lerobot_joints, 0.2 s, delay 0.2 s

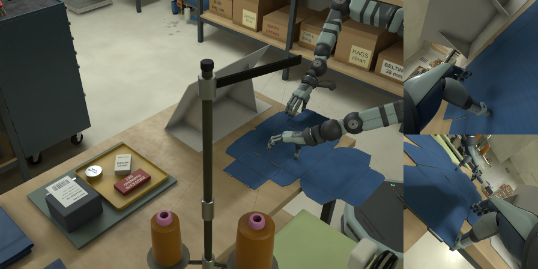R joints 102 58 44 110 -4 16 -86, 538 -197 830, 28 19 -94, 80 49 34, 81, tips 13 -9 104, 18 88 105, 3 88 105, -10 88 102. L joints 93 10 49 52 4 -8 -65, 708 20 847, 24 -18 -95, -73 62 -30, 81, tips 13 9 103, 17 -84 106, 3 -88 105, -10 -88 102. Torso joints 691. Base. Camera 1305 1029 1808, -23 -76 -61, -96 30 -1
{"right_j1.pos": 101.5, "right_j2.pos": 58.4, "right_j3.pos": 43.6, "right_j4.pos": 109.6, "right_j5.pos": -4.0, "right_j6.pos": 15.7, "right_j7.pos": -85.9, "right_grip.pos": 100, "right_thumb_x.pos": 12.7, "right_thumb_y.pos": -9.0, "right_thumb_z.pos": 103.7, "right_index_x.pos": 17.7, "right_index_y.pos": 87.5, "right_index_z.pos": 104.8, "right_middle_x.pos": 3.3, "right_middle_y.pos": 87.7, "right_middle_z.pos": 105.2, "right_ring_x.pos": -10.5, "right_ring_y.pos": 87.7, "right_ring_z.pos": 102.3, "left_j1.pos": 92.9, "left_j2.pos": 10.0, "left_j3.pos": 49.3, "left_j4.pos": 51.6, "left_j5.pos": 3.6, "left_j6.pos": -8.3, "left_j7.pos": -65.0, "left_grip.pos": 100, "left_thumb_x.pos": 12.8, "left_thumb_y.pos": 9.4, "left_thumb_z.pos": 103.4, "left_index_x.pos": 17.5, "left_index_y.pos": -83.7, "left_index_z.pos": 105.9, "left_middle_x.pos": 3.4, "left_middle_y.pos": -87.6, "left_middle_z.pos": 105.2, "left_ring_x.pos": -10.5, "left_ring_y.pos": -87.9, "left_ring_z.pos": 102.2, "t1.pos": 690.6, "forward.pos": 0.0, "left.pos": 0.0, "turn_left.pos": 0.0}

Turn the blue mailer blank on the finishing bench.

{"right_j1.pos": 101.9, "right_j2.pos": 58.9, "right_j3.pos": 41.9, "right_j4.pos": 118.4, "right_j5.pos": -5.7, "right_j6.pos": 18.7, "right_j7.pos": -90.8, "right_grip.pos": 100, "right_thumb_x.pos": 12.6, "right_thumb_y.pos": -8.8, "right_thumb_z.pos": 104.3, "right_index_x.pos": 17.7, "right_index_y.pos": 87.3, "right_index_z.pos": 105.4, "right_middle_x.pos": 3.3, "right_middle_y.pos": 87.4, "right_middle_z.pos": 105.3, "right_ring_x.pos": -10.5, "right_ring_y.pos": 87.7, "right_ring_z.pos": 102.2, "left_j1.pos": 93.0, "left_j2.pos": 11.1, "left_j3.pos": 49.1, "left_j4.pos": 53.6, "left_j5.pos": 2.9, "left_j6.pos": -7.1, "left_j7.pos": -65.3, "left_grip.pos": 100, "left_thumb_x.pos": 12.8, "left_thumb_y.pos": 7.4, "left_thumb_z.pos": 104.4, "left_index_x.pos": 17.7, "left_index_y.pos": -87.2, "left_index_z.pos": 104.5, "left_middle_x.pos": 3.4, "left_middle_y.pos": -87.4, "left_middle_z.pos": 105.2, "left_ring_x.pos": -10.5, "left_ring_y.pos": -87.9, "left_ring_z.pos": 102.1, "t1.pos": 690.4, "forward.pos": 0.1, "left.pos": -0.1, "turn_left.pos": 0.0}
